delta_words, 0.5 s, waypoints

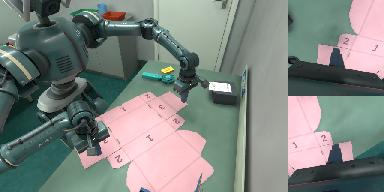R -205 556 328, 1 100 0, -81 0 -58, 0. L 159 559 593, 0 100 1, -81 0 -58, 0. Base. Camera 676, -4 66 75, 100 6 0

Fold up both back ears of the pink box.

R right 7 down 82 away 4 tipnear 2 tipleft 2 L right 6 down 79 near 2 tipaway 1 tipright 2
